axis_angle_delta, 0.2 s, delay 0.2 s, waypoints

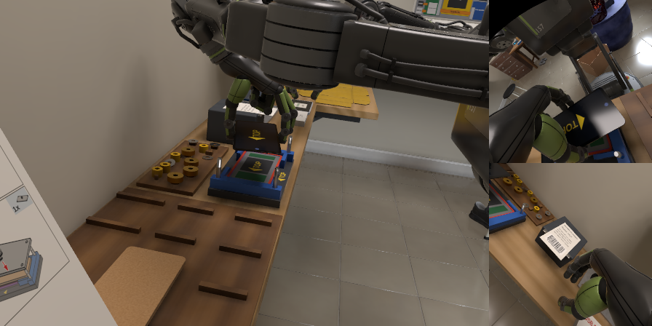R 383 -366 111, -1 0 -100, 97 25 -1, 30, tips 15 24 125, 24 69 126, 6 69 126, -10 40 66, -21 39 59. L 436 -12 104, -5 -1 -100, 98 20 -5, 71, tips 14 -4 125, 24 -90 126, 6 -90 125, -10 -43 55, -22 -42 51. Base. Camera 330 717 327, 15 -92 -35, -98 -20 10

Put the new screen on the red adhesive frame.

right position: -0.1 0.1 0.1; rotation: 0.48 -0.84 0.26 0.1; gripper: 3.1; thumb: 0.0 -0.1 0.0; middle: 0.0 0.1 0.0; ring: 0.0 0.0 0.0; little: 0.1 0.1 0.0
left position: 0.3 -4.4 -5.2; rotation: 0.01 -0.05 -1.00 11.4; gripper: 5.7; thumb: 0.1 -1.1 0.1; index: 0.0 0.5 0.0; middle: 0.0 0.6 0.0; ring: 0.0 0.0 0.0; little: 0.1 0.1 0.1
base: 0.0 0.0 0.0
